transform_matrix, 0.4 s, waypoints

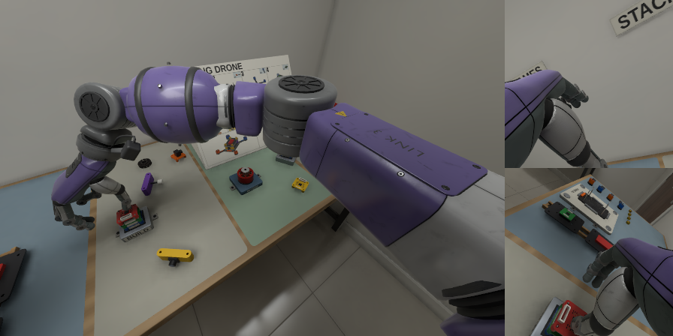R 470 203 75, -1 1 -100, -31 95 1, 50, tips 15 14 124, 24 79 125, 7 79 125, -10 40 66. L 538 321 371, 46 13 -88, -74 -49 -47, 96, tips 15 12 123, 21 -106 124, 4 -106 125, -13 -107 122. Base. Head -18 43. Camera 194 -25 383, 70 -23 -68, -31 -95 0
right matrix: -0.951 -0.308 -0.005 0.470 -0.308 0.951 0.013 0.203 0.001 0.014 -1.000 0.075; gripper: 0.050; thumb: 0.015 0.014 0.124; index: 0.024 0.079 0.125; middle: 0.007 0.079 0.125; ring: -0.010 0.040 0.066
left matrix: 0.488 -0.739 0.464 0.538 -0.863 -0.487 0.132 0.321 0.128 -0.465 -0.876 0.371; gripper: 0.096; thumb: 0.015 0.012 0.123; index: 0.021 -0.106 0.124; middle: 0.004 -0.106 0.125; ring: -0.013 -0.107 0.122
base: 0.000 0.000 0.000
head: -0.314 0.751

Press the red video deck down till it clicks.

right matrix: -0.952 -0.307 -0.005 0.468 -0.307 0.952 0.014 0.213 0.000 0.015 -1.000 0.059; index: 0.024 0.078 0.125; middle: 0.007 0.080 0.125
left matrix: 0.488 -0.739 0.464 0.538 -0.863 -0.487 0.132 0.321 0.129 -0.465 -0.876 0.371
head: -0.312 0.750
